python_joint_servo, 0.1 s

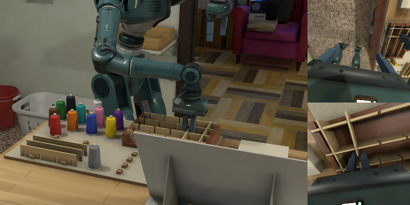R joints 35 52 -39 84 -121 89 96, 468 -386 57, 0 0 -100, -98 -21 0, 13. L joints 104 2 -89 84 -76 92 -97, 410 -75 323, 0 0 -100, 0 -100 0, 110. Torso joints 466. Base. Camera 1154 -1819 772, -47 81 -36, 86 51 3
right.servo_j([0.604, 0.900, -0.685, 1.467, -2.105, 1.549, 1.678])
right.gripper.move(0.013)
left.servo_j([1.812, 0.033, -1.560, 1.466, -1.332, 1.613, -1.700])
left.gripper.move(0.110)
torso.move(0.466)
base.move(0.000, 0.000, 0.000)

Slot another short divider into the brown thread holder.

right.servo_j([0.615, 0.912, -0.678, 1.489, -2.093, 1.572, 1.687])
left.servo_j([1.812, 0.033, -1.560, 1.467, -1.333, 1.613, -1.700])
